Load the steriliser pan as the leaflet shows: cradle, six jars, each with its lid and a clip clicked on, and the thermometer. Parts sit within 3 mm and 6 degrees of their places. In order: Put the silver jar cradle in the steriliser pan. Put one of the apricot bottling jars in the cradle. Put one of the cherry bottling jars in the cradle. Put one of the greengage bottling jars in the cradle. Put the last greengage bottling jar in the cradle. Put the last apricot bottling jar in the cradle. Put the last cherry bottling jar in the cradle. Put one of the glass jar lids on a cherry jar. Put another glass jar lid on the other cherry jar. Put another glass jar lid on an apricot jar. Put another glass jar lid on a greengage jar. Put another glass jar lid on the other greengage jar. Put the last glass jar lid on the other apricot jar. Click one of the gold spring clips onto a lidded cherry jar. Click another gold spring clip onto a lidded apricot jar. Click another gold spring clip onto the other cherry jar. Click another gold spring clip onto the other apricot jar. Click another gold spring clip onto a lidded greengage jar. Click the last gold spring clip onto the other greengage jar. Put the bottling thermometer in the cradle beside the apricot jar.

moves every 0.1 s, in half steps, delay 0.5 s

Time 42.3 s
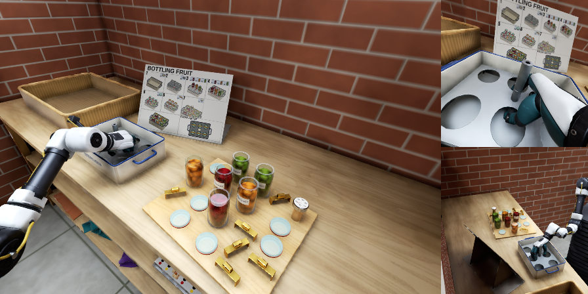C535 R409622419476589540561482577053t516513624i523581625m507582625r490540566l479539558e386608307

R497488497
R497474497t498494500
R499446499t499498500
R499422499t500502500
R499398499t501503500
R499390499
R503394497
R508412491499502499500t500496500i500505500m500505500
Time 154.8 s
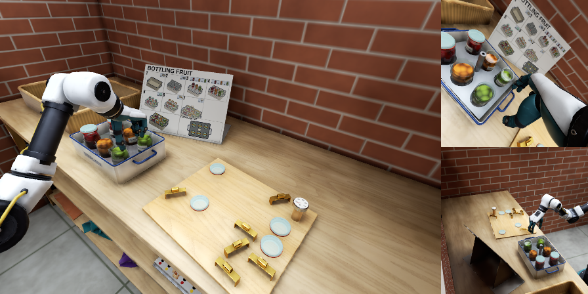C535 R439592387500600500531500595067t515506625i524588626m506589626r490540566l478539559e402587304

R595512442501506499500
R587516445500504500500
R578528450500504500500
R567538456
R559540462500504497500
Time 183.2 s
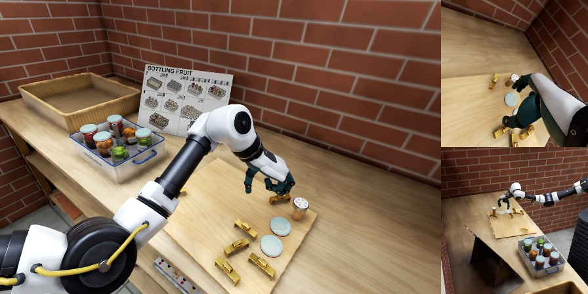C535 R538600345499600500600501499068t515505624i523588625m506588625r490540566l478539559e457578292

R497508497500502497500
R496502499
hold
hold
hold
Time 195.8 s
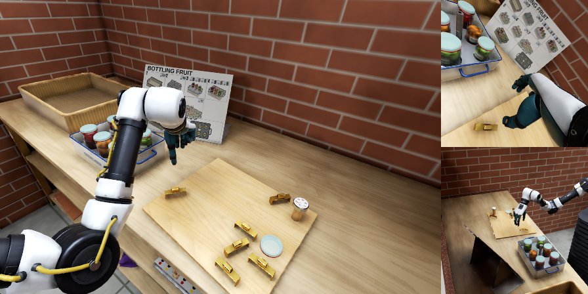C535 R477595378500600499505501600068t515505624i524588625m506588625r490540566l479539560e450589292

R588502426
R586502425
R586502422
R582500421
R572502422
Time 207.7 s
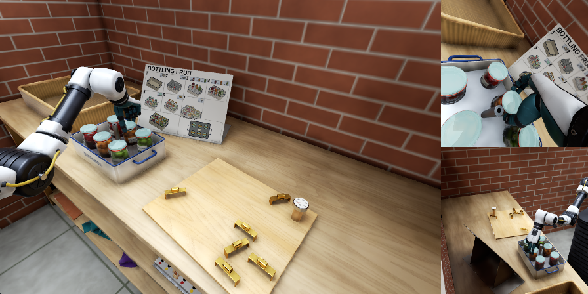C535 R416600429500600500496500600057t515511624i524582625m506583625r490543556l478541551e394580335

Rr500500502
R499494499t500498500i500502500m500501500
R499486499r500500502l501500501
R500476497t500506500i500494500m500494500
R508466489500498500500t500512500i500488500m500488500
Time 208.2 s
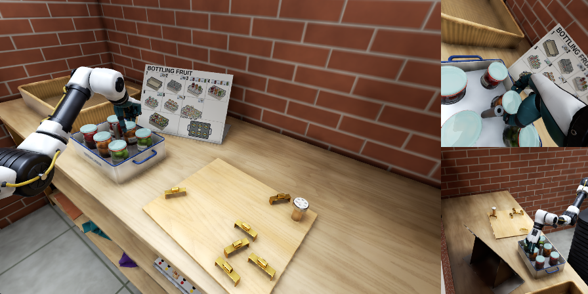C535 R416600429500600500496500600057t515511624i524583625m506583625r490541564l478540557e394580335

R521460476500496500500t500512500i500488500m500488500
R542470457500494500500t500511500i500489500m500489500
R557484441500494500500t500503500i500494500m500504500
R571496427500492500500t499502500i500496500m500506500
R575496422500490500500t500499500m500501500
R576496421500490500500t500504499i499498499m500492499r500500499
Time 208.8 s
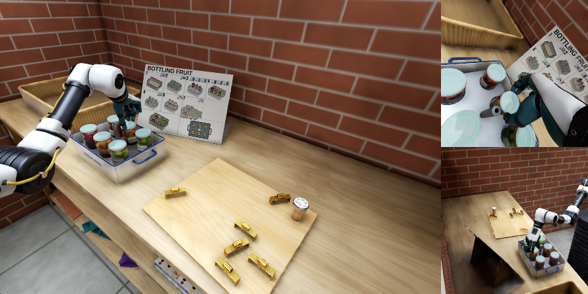C535 R417596428500600500495500600044t515517624i524576626m506576625r490541566l479540559e395579336

R578496419499490501500t500503500i499500500m500495500r500499500
R576498418499490501500m500495500
R578500419497490500500t500504500i500498500m500500499r500500499
R578502419499490499500t500499500i501500500m500499500r499500500
R576504421500490500500t500499500m500499500r500501500
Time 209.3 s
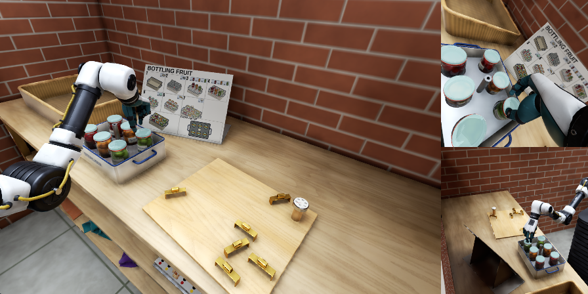C535 R433593412500600501488499599033t515523624i524567625m506574625r490541566l479540559e410588327

R571506424500490500500t500499500i500501500r500500501
R567504431500492500500
R555502442500494500500
R542502454499494501500
R526502470
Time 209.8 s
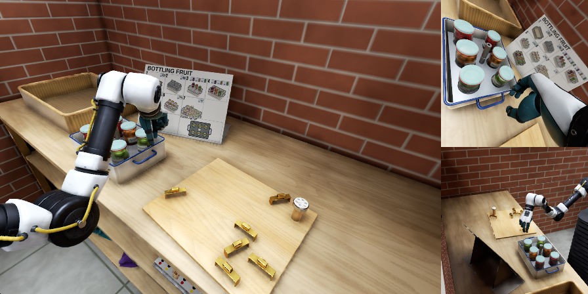C535 R452594393501600500480500598026t515527624i524566625m506569625r490540566l479540559e432592310

R515498481
R507498490
hold
hold
hold
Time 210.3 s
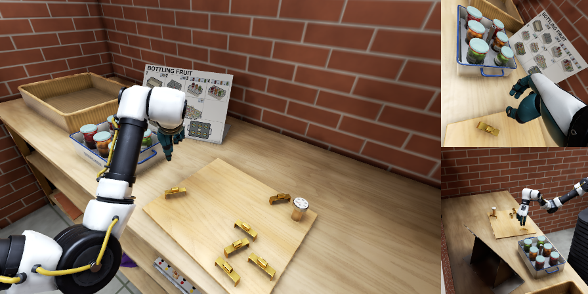C535 R467596378500600500474500597026t515526624i523567625m506567625r490540566l479540559e448590294

hold
R499498499
Re497492494
Re493486493
R497496500e490478490
Re486478489
Re486472489
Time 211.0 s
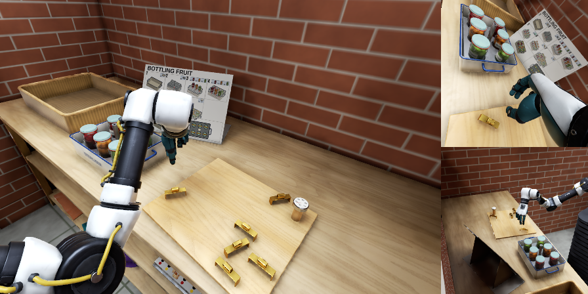C535 R468596376500600500474500596026t515526624i523567625m506567625r490540566l479540559e450589292

Re486470489
Re486468489
Re486468489
R497498497e487470490
Re490472490
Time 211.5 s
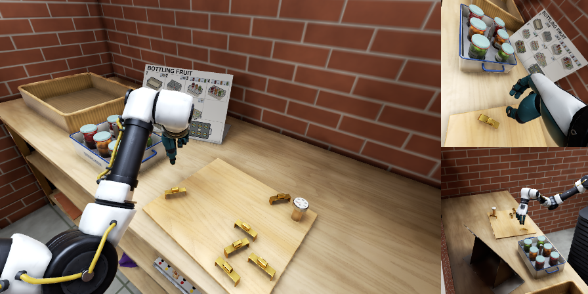C535 R468596376500600500474500596026t515526624i523567625m506567625r490540566l479540559e448586291

Re493476493
R497494500e494480494
Re497488497
hold
hold
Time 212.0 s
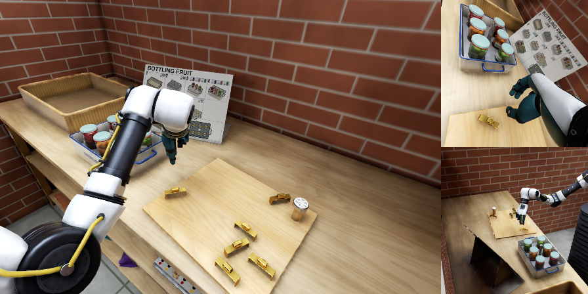C535 R468596376500600500474500596026t515526624i523567625m506567625r490540566l479540559e443577288

hold
hold
R500494497
R505494491500498500500
R515496481
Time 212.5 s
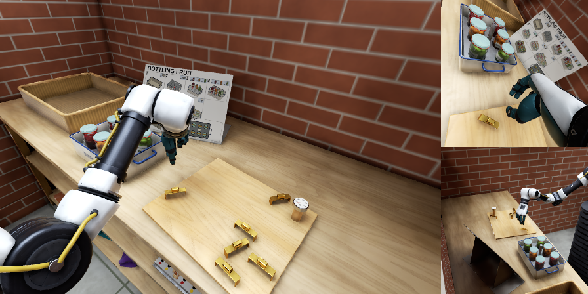C535 R468596376500600500474500596026t515526624i523567625m506567625r490540566l479540559e442575288

R532496464501496499500
R547498448501494499500
R565498432500492500500
R574500424501490501500
R578498419501490501500
R579498418500490500500
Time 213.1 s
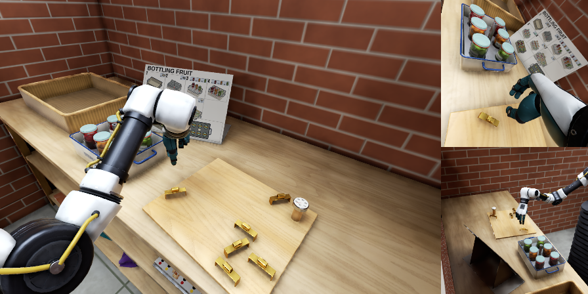C535 R470596374500600500473500596026t515526624i523567625m506567625r490540566l479540559e445573284

R579498418500490500500
R578500419500490500500
R578498419500490500500
R578500419500490500500
R576500421500490500500
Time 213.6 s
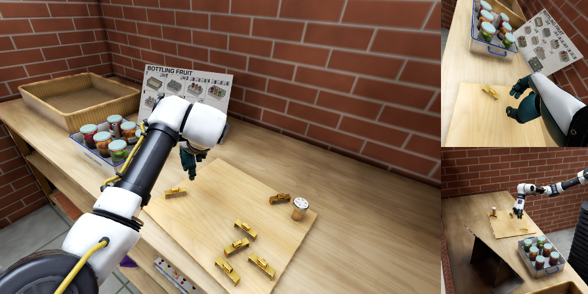C535 R488597357500600500465500594026t515526624i523567625m506567625r490540566l479540559e459561266

R572502425500490500500
R558506437499492499500
R546512450499494499500
R526518467
R512518481
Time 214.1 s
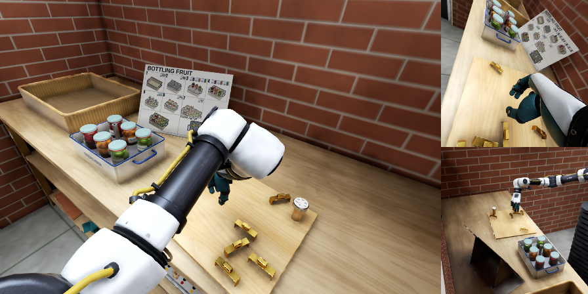C535 R508598337500600501457499591026t515526624i523567625m506567625r490540566l479540559e466549258

R503514491
R499506496
hold
hold
hold
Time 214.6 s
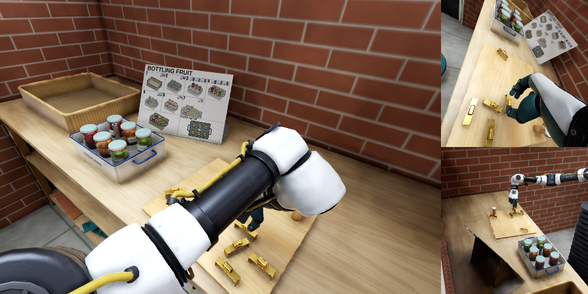C535 R520601324500600501453499588026t515526624i523567625m506567625r490540566l479540559e466548264

hold
hold
R493494499
hold
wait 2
R489498495t500503500i500497500m500497500
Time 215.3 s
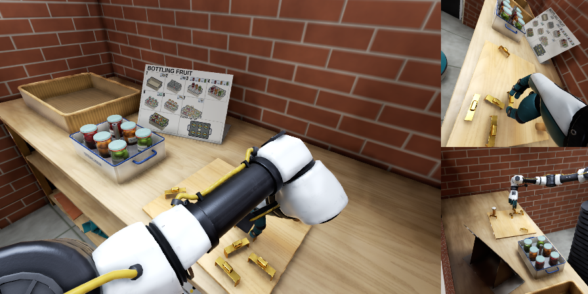C535 R521603324500600500453500588026t515526624i523567625m506567625r490540566l479540559e466548265

R480502492t500504500i500498500m500498500r500500499
R472514489500498500500t500503500i500497500m500497500
R472526489t500505499m500498499
R480540492t500499500i500501500m500501500
R489546497t500505499i500498500m500498500
R494542500t500498501i500501500m500501501
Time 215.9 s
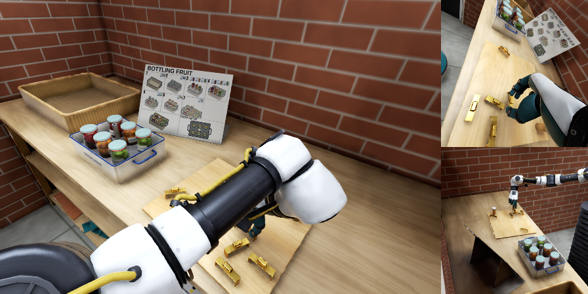C535 R520603324500600500453500588025t515527624i523566625m506567625r490540566l479540559e466548263

R497530500t500503499i500497499m500498499
R497520500t500497501i500501500m500500501
R496512499m500500501
R496504499i500501501m500500501
hold
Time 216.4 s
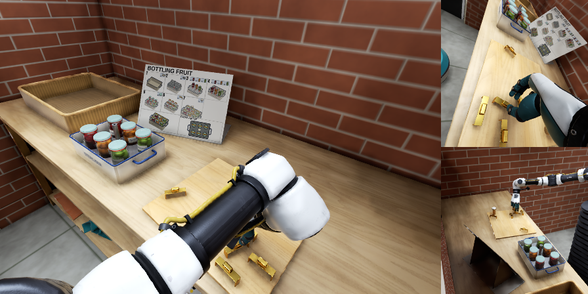C535 R516612322500600500452500588017t515532624i523564625m506564625r490540566l479540559e465552259

hold
Rt500506500i500494500m500494500
hold
Rt500506500i500494500m500494500
Ri500494500m500494500
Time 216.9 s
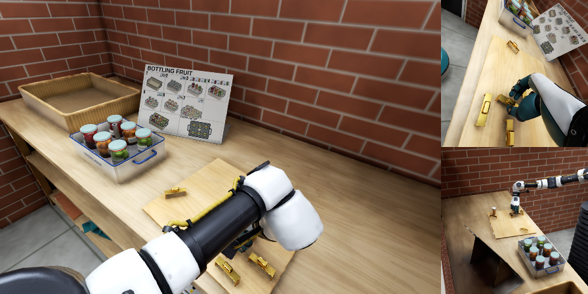C535 R516617322500600500452500588019t515530625i524564626m506564626r490540566l479540559e464554261

Rt500503499i500498499m500498499
Rt500510497i499496498m500496497r500500499
Rt501517494i499494497m499494496r500500497l500500497
Rt502520493i498492497m499492496
Rt502518493r500500497
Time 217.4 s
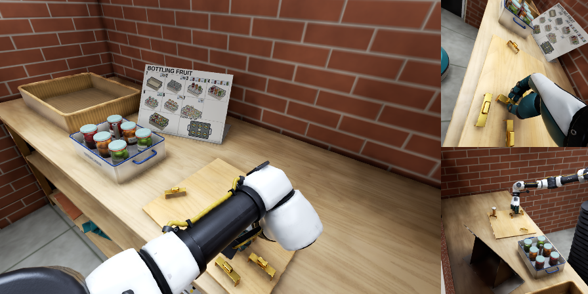C535 R516617322500600500452500588010t515534625i524559626m506558626r490540566l479540559e464554261

Ri498491497m500491496r500500497l501500498
Rl501501498
Rr500500497l501501498
Rr500500497l500500498
hold
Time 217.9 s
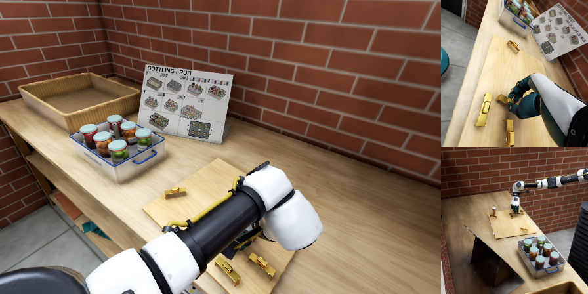C535 R516617322500600500452500588007t515536624i523558625m506558625r490540563l479540556e464554261

R496490499r500501498l500500498
R496480499
R493462502500502500500
R487442507500504500500t502517494r499501499l500501499
R472434523500510500500
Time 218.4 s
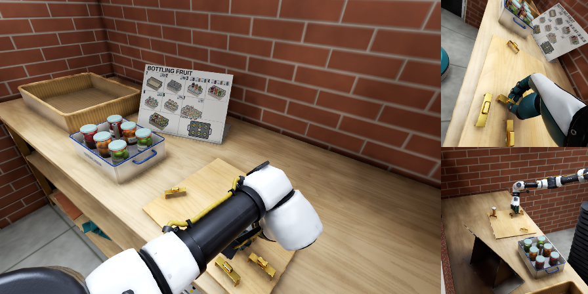C535 R516617322500600500452500588007t515536624i523558626m507558625r490540559l479540553e464554261

R454436542500516500500
R436444561500522500500r500501499l500501499
R426446571500526500500
R422446575501526501500
R425448575501526501500
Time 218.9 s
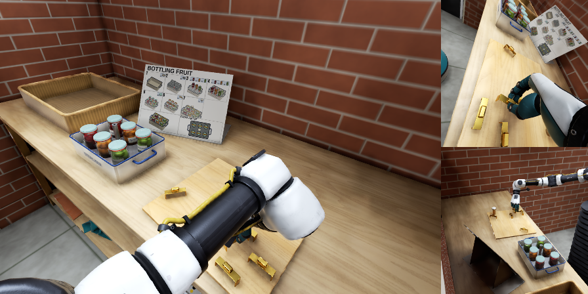C535 R515610324500600500454500589007t515536624i523558626m507558625r490541557l479541552e465551257

R425454575501526501500
R428464572500526500500
R425472575500526500500
R422476581500528500500
R420478584500530500500
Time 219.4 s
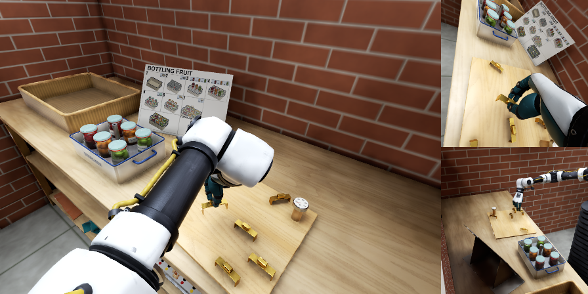C535 R498595341500600500474500596007t515536624i523558626m507557625r490542556l478542551e467545249

R418478585501530499500
R415478585501530499500
R417478584500530500500
R418478582499528499500
R424478576499526499500
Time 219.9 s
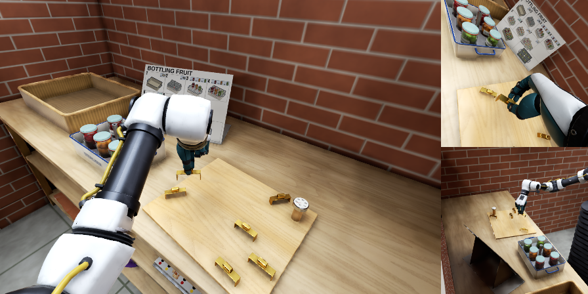C535 R480589360499600500497500600007t515536624i523558626m507557625r490542556l478542551e456566266

R429480568499524499500
R443484553499520499500
R458488540500516497500
R472492526500510497500
R485494513
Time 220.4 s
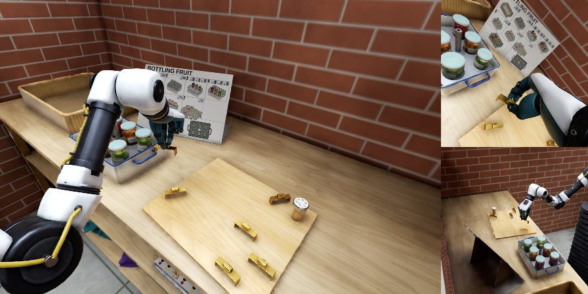C535 R460584381499600500521500598007t515536624i523558626m507557625r490542556l478542551e429579297

R492496503500502500500
hold
hold
hold
hold
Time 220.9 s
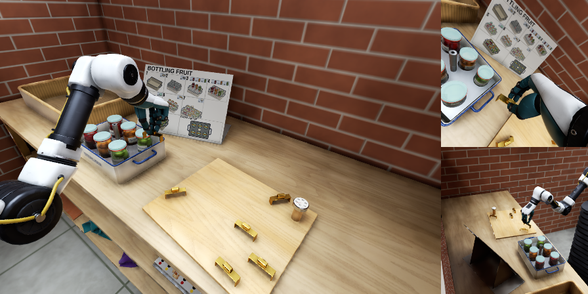C535 R451582391500600500533500594007t515536624i523558626m507557625r490542556l478542551e414578310

hold
R500498500
hold
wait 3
B499507500
B497518500
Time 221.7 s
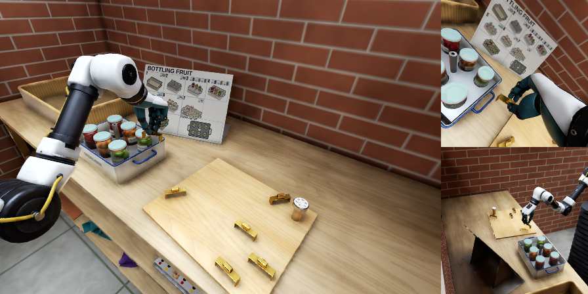C535 R451582391500600500533500594007t515536624i523558626m507557625r490542556l478542551e414578310

R493494499 B495532500
B494544500
B492553501
B491557501
B491558500
B492555500
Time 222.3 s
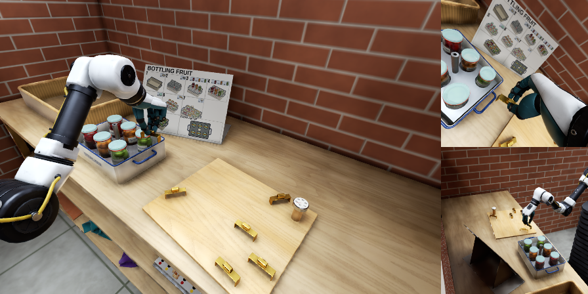C535 R446582392499600500533500594007t515536624i523558626m507557625r490542556l478542551e407578311

B493548500
B494539501
B496527500
B498513500
hold
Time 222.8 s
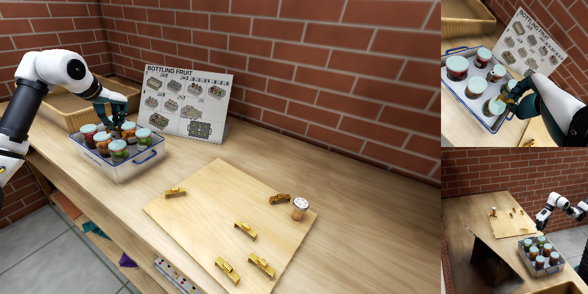C535 R416582395500600500533500594007t515536624i523558626m507557625r490542556l478542551e380578314

hold
hold
hold
hold
hold
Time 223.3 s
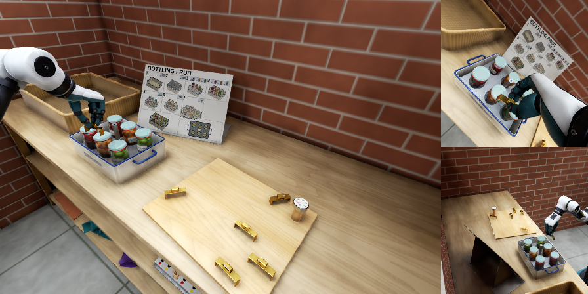C535 R403582397500600500533500594007t515536624i523558626m507557625r490542556l478542551e368578315

hold
hold
R490498507500504500500
R479500519500508500500
R458502540500514500500
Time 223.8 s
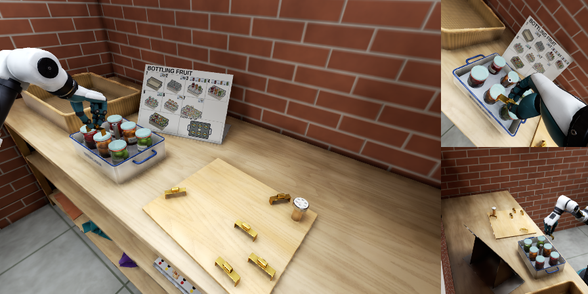C535 R404582397500600500533500594007t515536624i523558626m507557625r490542556l478542551e368578315

R443506559501520499500
R429508571501524499500
R426510574501526499500
R436508566500522500500
R449506553500518500500
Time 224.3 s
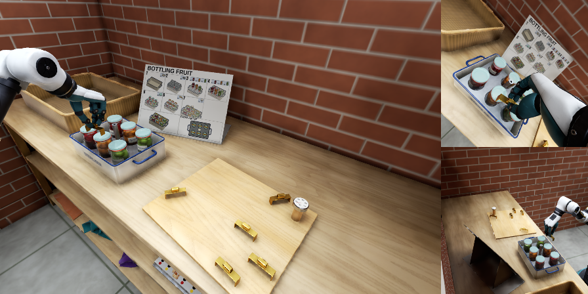C535 R402583399500600500536500593007t515536624i523558626m507557625r490542556l478542551e365578317

R465502536501512499500
R476500522501508499500
R487498507
R493496502500502500500
hold
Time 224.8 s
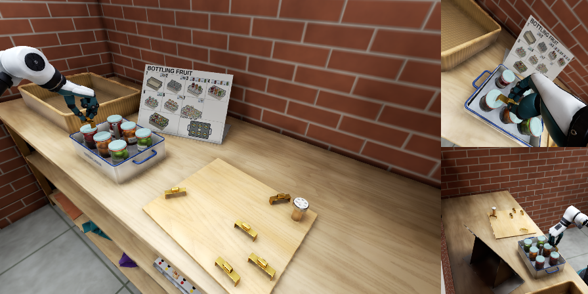C535 R386586417499600500555500584007t515536624i523558626m507557625r490542556l478542551e347569329

hold
hold
R499504499
R499512499
R499526499
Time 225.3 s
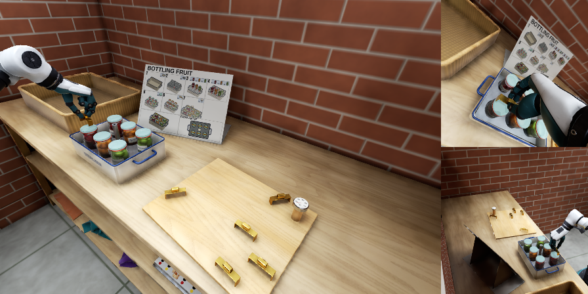C535 R383586421500600500558500582007t515536624i523558626m507557625r490542556l478542551e344567331

R497530497
R497530497
R497522497
R499516499
R499512499
R497506500
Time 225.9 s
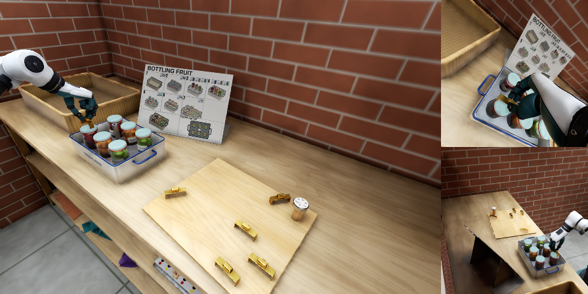C535 R383591421500600500558500582007t515536624i523558626m507557625r490542556l478542551e344569330

hold
R497500497
hold
hold
R499508499t503524491i498487495m499488495r500501500
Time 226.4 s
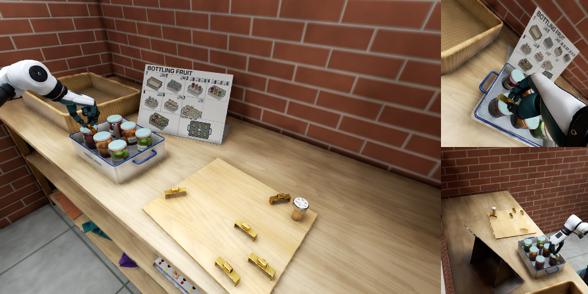C535 R383595421500600500558500582007t516536624i523558626m507557625r490542556l478542551e344570329

R499516499t503527489i498485494m498487494
R497524497
R497530497t504528488i497487494
R497532497m500489495
R497534497t503529487m501488494
hold
R497530497
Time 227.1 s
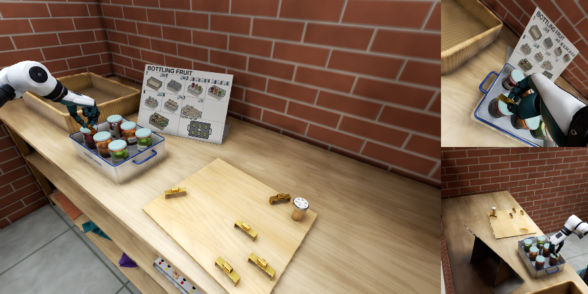C535 R383596421500600501558499582006t516535624i524556625m506556625r490543556l478542551e344570328

R497520497
R497510497
R497502497
R496494499
R497486497
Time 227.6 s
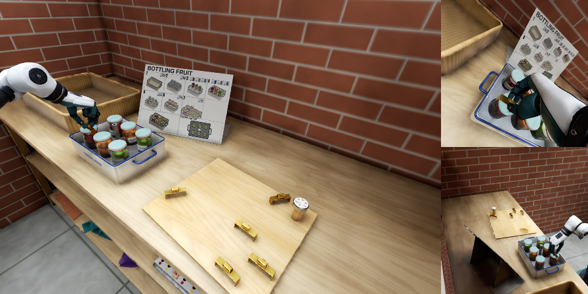C535 R383596421501600502558498582006t516535624i524556624m507555624r490543556l478542551e344571328

R497480497
R497480497
R496482499
hold
hold
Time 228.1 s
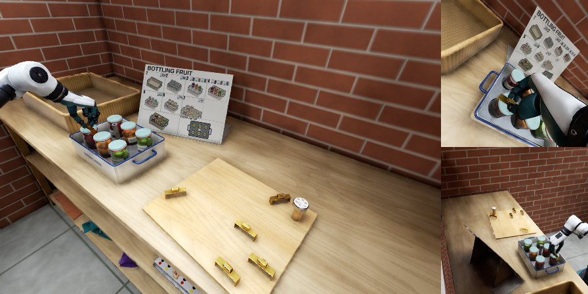C535 R383596421500600500558500582006t516535624i524556625m507556625r490543556l478542551e344570329

hold
hold
Rt503529488i497487495m498486493
hold
hold
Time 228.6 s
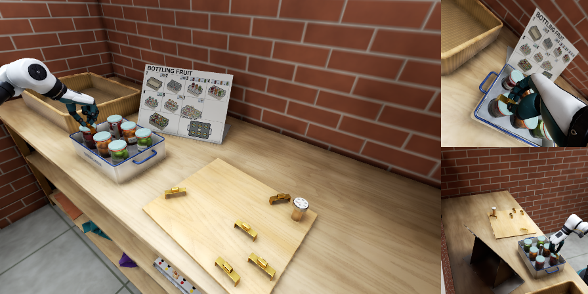C535 R383594420500600500558500582006t516535624i524556625m508556625r490543556l478542551e344570329

R499500499
R500506500
R499506499
R499502499t502522492i498490496m497489494
Rt501508498i499496499m499496498
